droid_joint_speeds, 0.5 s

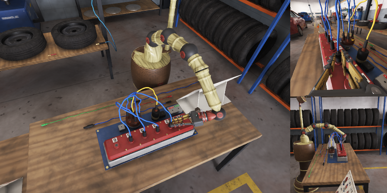R joints -1 59 19 49 -57 97 -45, 696 -218 150, -41 -84 -35, -90 44 0, 20. Torso joints 222. Base. Camera 1117 -653 1059, -58 31 -75, 46 89 1

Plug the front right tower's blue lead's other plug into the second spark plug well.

[0.00, 0.01, 0.00, -0.01, 0.00, 0.00, 0.00, 0.73, 0.000, 0.000, 0.000, 0.000]
